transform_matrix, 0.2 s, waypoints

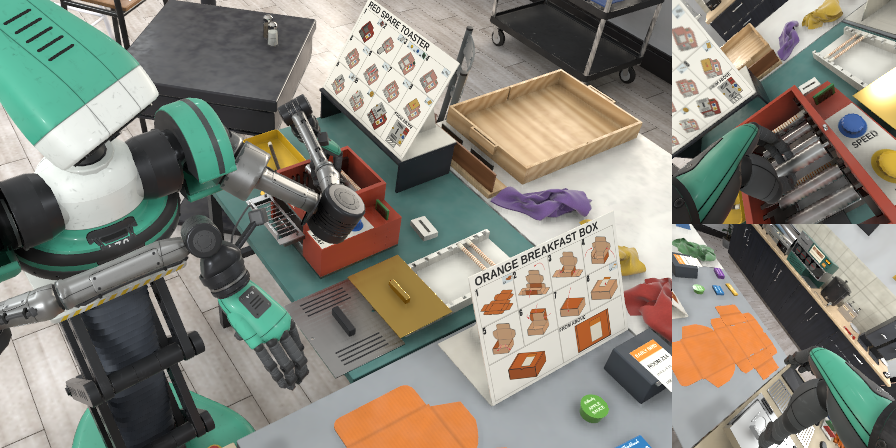R 482 87 431, 0 0 -100, 94 34 0, 96, tips 15 -12 123, 21 106 124, 4 106 125, -13 107 122, -28 104 102. L -71 581 166, 6 -21 -98, -7 -98 21, 18, tips 15 -30 124, 25 -63 126, 7 -63 125, -10 -42 56, -22 -42 51. Base. Camera 1060 -255 1320, -58 45 -68, 58 81 4
right matrix: -0.337 0.942 0.000 0.482 0.942 0.337 0.001 0.087 0.001 0.000 -1.000 0.431; gripper: 0.096; thumb: 0.015 -0.012 0.123; index: 0.021 0.106 0.124; middle: 0.004 0.106 0.125; ring: -0.013 0.107 0.122; little: -0.028 0.104 0.102
left matrix: 0.996 -0.067 0.064 -0.071 -0.052 -0.976 -0.210 0.581 0.076 0.206 -0.976 0.166; gripper: 0.018; thumb: 0.015 -0.030 0.124; index: 0.025 -0.063 0.126; middle: 0.007 -0.063 0.125; ring: -0.010 -0.042 0.056; little: -0.022 -0.042 0.051
base: 0.000 0.000 0.000

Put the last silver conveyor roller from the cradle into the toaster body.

right matrix: -0.337 0.941 0.000 0.482 0.941 0.337 0.001 0.087 0.001 0.000 -1.000 0.431
left matrix: 0.999 -0.053 -0.005 -0.070 -0.052 -0.977 -0.207 0.581 0.006 0.207 -0.978 0.158; gripper: 0.003; thumb: 0.018 -0.056 0.114; index: 0.021 -0.047 0.120; middle: 0.005 -0.050 0.120; ring: -0.010 -0.043 0.055; little: -0.021 -0.041 0.052
